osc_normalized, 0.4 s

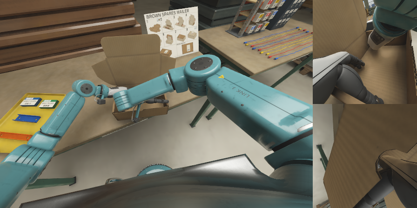R 478 -106 873, -2 -96 -28, 86 13 -50, 96, tips 11 -17 121, 22 106 124, 5 107 125. L 499 73 838, -24 -31 -92, -69 72 -6, 96, tips 19 7 123, 21 -106 124, 4 -109 125. Base. Head -10 56. Camera 150 -13 1310, 56 -10 -83, -18 -98 0

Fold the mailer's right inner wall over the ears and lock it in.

[0.000, 0.000, 0.000, 0.000, 0.000, 0.000, -0.95, -0.002, 0.003, 0.000, 0.000, 0.000, 0.000, -0.002, -0.013, 0.003, 0.000, 0.000, 0.000, 0.000, 0.000, 0.000, -0.80, 0.000, 0.000, 0.000, 0.000, 0.000, 0.000, 0.008, 0.096, 0.014, 0.000, 0.000, 0.000, 0.000, 0.000]
